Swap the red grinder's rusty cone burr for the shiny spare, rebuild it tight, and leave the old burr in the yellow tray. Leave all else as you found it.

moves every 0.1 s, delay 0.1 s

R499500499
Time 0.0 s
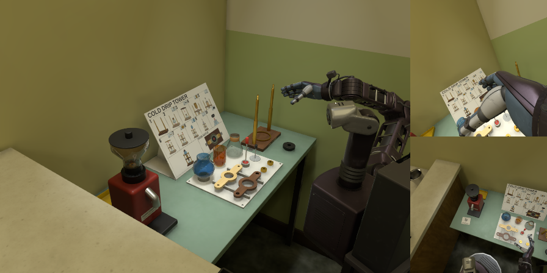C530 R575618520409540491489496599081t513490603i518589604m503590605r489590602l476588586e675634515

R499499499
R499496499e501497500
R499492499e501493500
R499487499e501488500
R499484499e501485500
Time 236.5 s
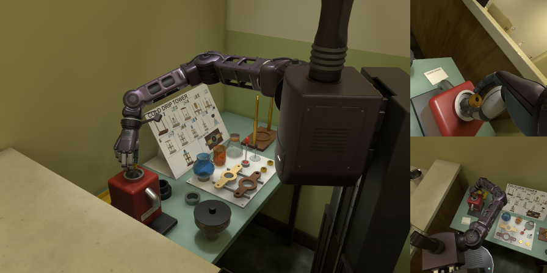C530 R446654469500600500488500401030t513518604i520560605m505560605r492534555l482532550e506587503

R501499498501472500500e479502474
R502500499501482500500e482491479
R502500499501484499500e482483475
R501499500501487500500e482479475
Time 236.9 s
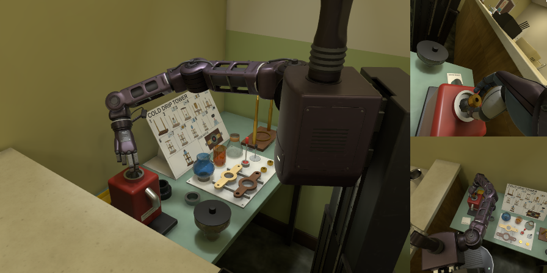C530 R446654468500600499534499406030t513518604i520560605m505560605r492534555l482532550e497588492

R499498500
hold
hold
hold
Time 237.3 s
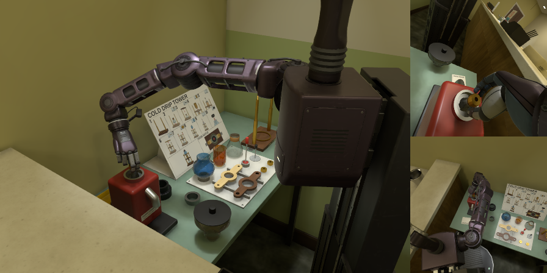C530 R445654468500600500545500411030t513518604i520560605m505560605r492534555l482532550e492583486

hold
Rt500505500i500495500m500495500
R502499499500501500500
R502499499t500505500i500495500m500495500
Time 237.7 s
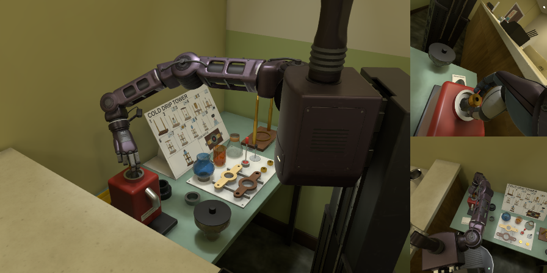C530 R445654469500600500545500410028t513519604i520559605m505559605r492534555l482532550e492583486

R502499499500502500500t500504500i500495500m500495500
Rt500499500i500495500m500499500e503503504
R501499499500503500500t501505499i499498499m500497499
R501500500500512500500t502517495i498494498m500493497r500500498l500501498e510502515
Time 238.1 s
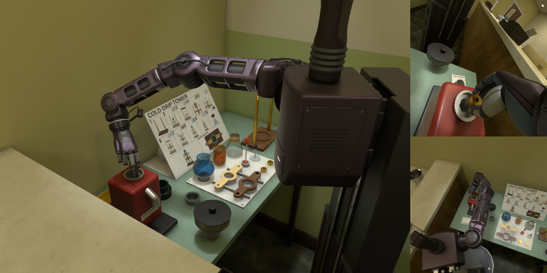C530 R446654469500600500543500410020t512521605i521554606m505555606r492534555l482532550e492583487

R501500500500524500500t503527490i498489496m499488495l501500498e518500527
R501500499500536500500t503529488i498486495m499486494r500500497l501500498e529501538
R501499499500544500500t504528488i498485494m499485493l501500498e534503541
R501499499500548501500r500500498
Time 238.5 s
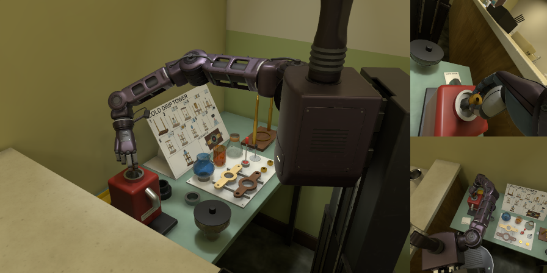C530 R446654469501600500515500401016t512525604i520553605m505554605r492534553l482533548e499583496

R501499499500549501500i497486495r500500498l500500498
R501499499501548500500r500500498l500500498
R500499499501547500500e514478512
R500499499500540500500i497485494r500500498l500501498
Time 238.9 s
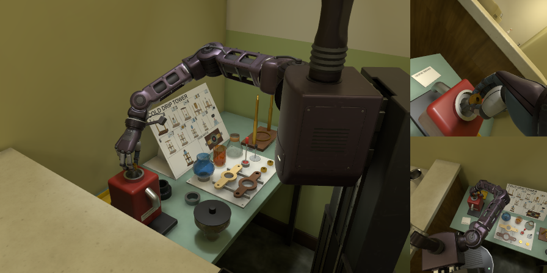C530 R446654469500600501451501413016t512525604i520553605m504554605r492534551l482533546e511580508

R500499499499533501500e493468492
R500499499499521500500
Rt503527488m501487494r500501498l500501499
R500499499500503500500
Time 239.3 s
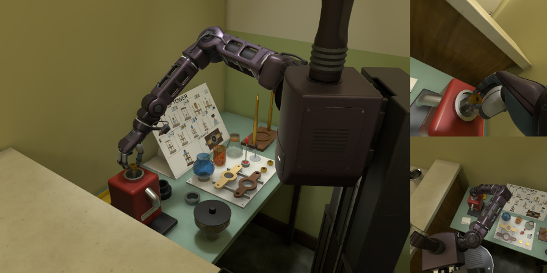C530 R446654469500600500418500443016t513525604i519554605m504553605r492534549l482534544e510568507

hold
R501499499
hold
R501499499500502500500t502528489r500501499e502501502
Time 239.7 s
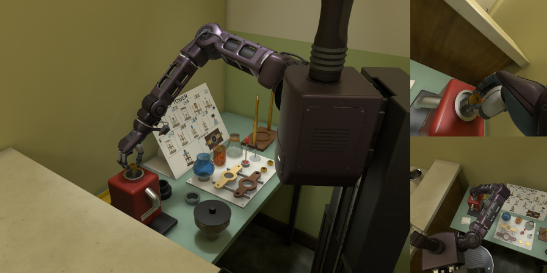C530 R446654469500600500417500445016t513524604i519554605m505553605r492534548l482535543e509567505

R501499499500507499500e501500501
R502500499500512499500e505504505
R502500498500516500500
R501500499500519500500e514528515
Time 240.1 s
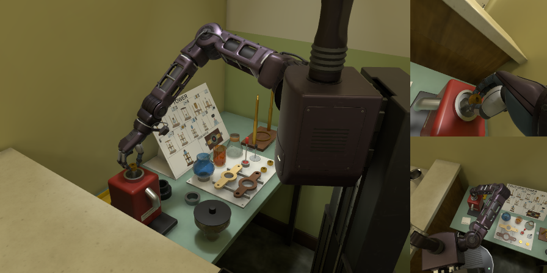C530 R446654469500600500412500452016t512524604i519553605m505554605r492535547l482535543e509567506

R501499500500521500500e514532514
R501499500500523500500
R501499500500523501500
R501499500500523501500
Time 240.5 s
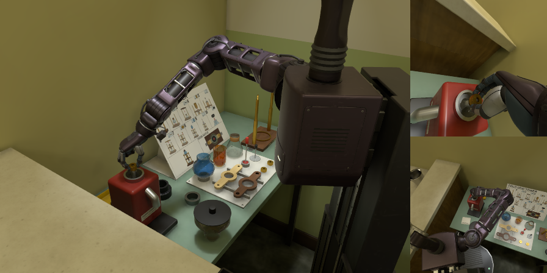C530 R446654468500600500403500478016t511525604i520553605m505554605r492535547l482535543e514578511

R501499500500523500500
R501499500500523500500
R501499500500523500500
R501499500501522500500
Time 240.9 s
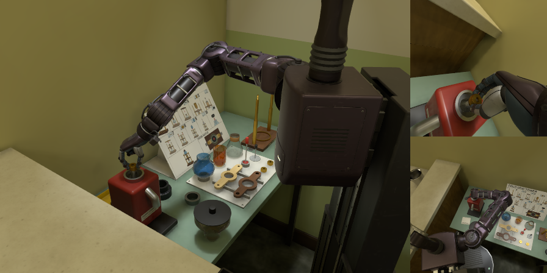C530 R446654468500600500400500509016t511525604i520553605m505554605r492535547l482535543e513581510

R501499500501522500500
R501499500500523500500e486499488
R501499500500523500500
R501499500500523499500t506528488i498486495m499485493r499501500e485498486
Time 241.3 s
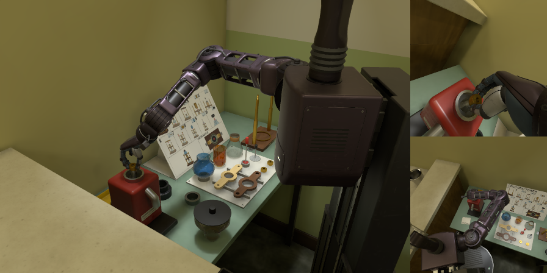C530 R445654468499600500408500539016t510525604i520553605m505554605r492535547l482535543e509583507

R502499500500523499500e485494486
R502499500500523499500e482487482
R502499501501520500500t509528488e484487483
hold
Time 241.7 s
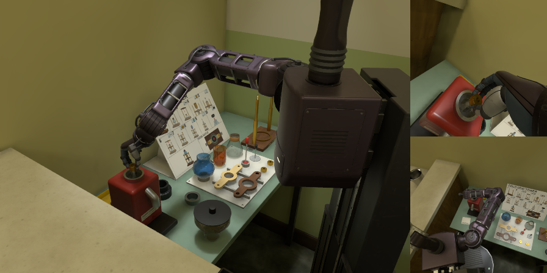C530 R445654468500600499424500565016t508525604i521552605m504554605r491536547l482535543e503581501

hold
R502499500500501499500t511528488
hold
Rt510528487i497484494m501489495
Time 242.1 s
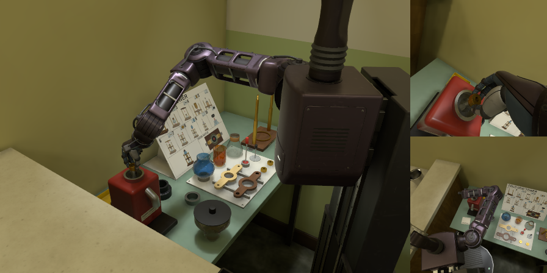C530 R446654469500600500431500572015t509525604i521553605m504552604r491536547l482535543e501579499

hold
R500499498500507500500
R500499498500516500500
R500499498500521500500
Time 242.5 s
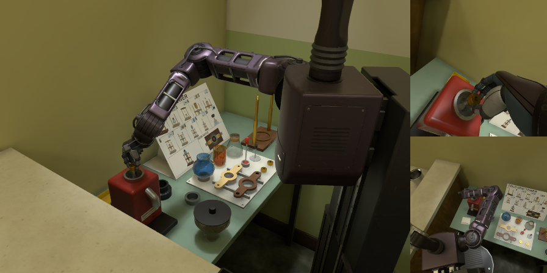C530 R446654469500600500433500574015t510525604i522553605m505552605r491536547l482535543e500579498

R500499498500522500500
R500499498500516500500t512528488i495483493e485475477
hold
Rt515527488m500488494
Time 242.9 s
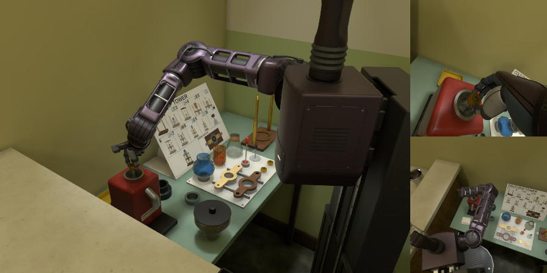C530 R446654469500600500455500589014t507526603i522553605m505552605r491536547l482535543e495575491

hold
Rt516528488
R498499496499504500500t514528487m499491496e497497495
R497499496500512500500e493493487
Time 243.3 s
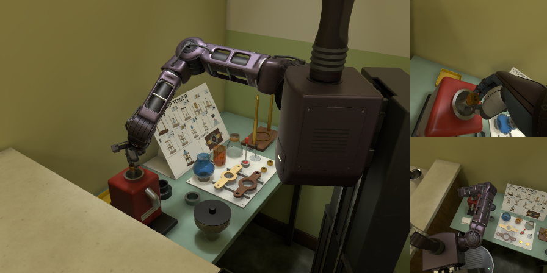C530 R447654469500600501456500590013t510526604i520554605m506549603r491536547l482535543e494573490

R497499496500519500500e489490479
R497499496500523500500t514528487i497481492m500494497e488487474
R497499497499520500500e490490478
R496498497500512501500
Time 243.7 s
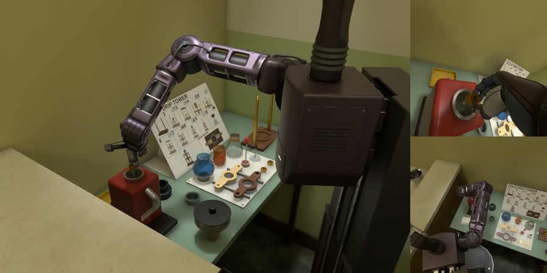C530 R447654469501600501476500597012t508527603i521554605m505549603r491536547l482535543e491570483

hold
Rt517526487i496480492m499496499
R495499497499500500500
hold
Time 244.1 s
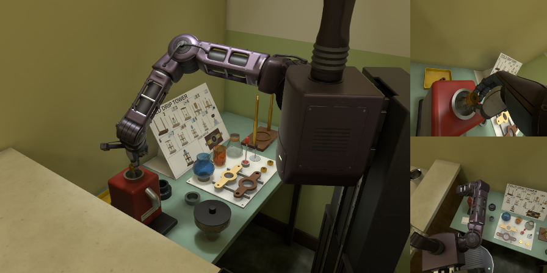C530 R447654469500600501487499599009t508528603i519554605m505546602r491536547l482535543e489569480

Ri500480492m500499500
R494498498500507501500
R494498498500516501500e495498487
R493499497500522501500t516524489m500496497e493499482
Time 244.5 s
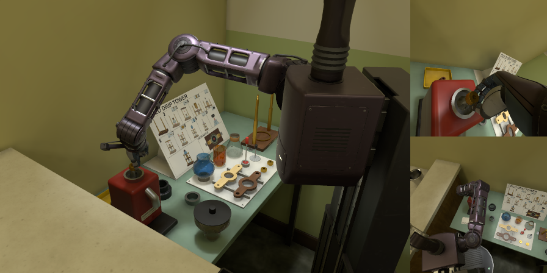C530 R448654469501600500489500599008t510529603i521554605m504545602r491536547l482535543e489569480

R492499498500522501500t506526489i496482494m500493496e493497480
R492498498499516501500e495498486
Re497498492
Rt511520491i495481493m500495498
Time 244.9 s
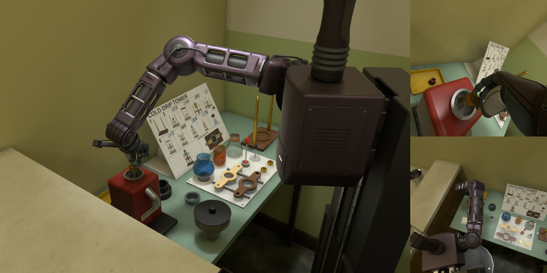C530 R447654469500600501517499599000t504536601i522553606m505541601r491536547l482535543e487568473

hold
hold
R497499498500499500500t511519492i498482494m499494498
R500499498t510508498i500491497m500502501r500499502l500500501
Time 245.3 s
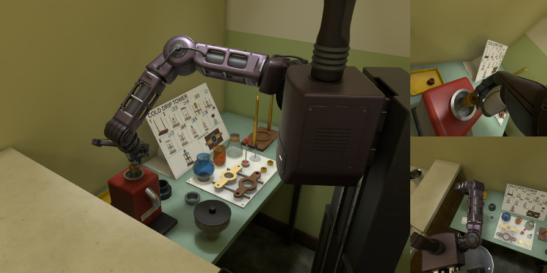C530 R447654469500600500519500598000t504536601i519552606m505543602r491536547l482535543e486568473

R500500498499498500500t508490502i500504499m500513502r500498505l500499503
Rt507482503i500510499m501517502l501498506
R498499498500498501500t508480503i500510500m500514502r500499503
R499499499500498500500t507484501i500507500r500500502
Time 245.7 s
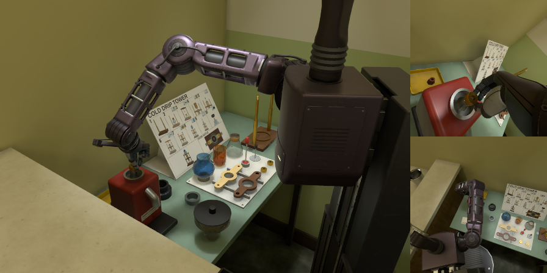C530 R448654469501600500517500599015t508527603i520556605m505554604r491534551l482533546e487568474

R501500499500498500500t502494500i499502500m500503500r500500502
R501499499500498500500t500501500l500500501
R500499499500495500500t499503500i500499500r500500502
R498499499500490500500
